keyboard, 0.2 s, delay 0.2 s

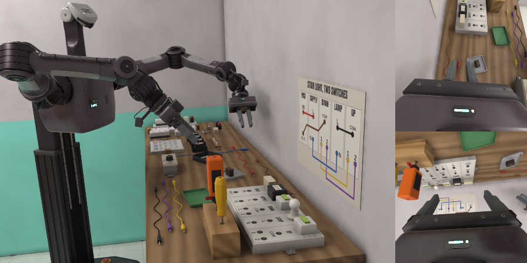R -33 295 1192, 67 74 6, -10 0 100, 110. L 179 353 1557, 9 72 -69, -99 1 -12, 22. Base. Camera 546, -1 23 97, 100 5 0

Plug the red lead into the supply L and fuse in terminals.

R> a1 r1 L> a1 r1
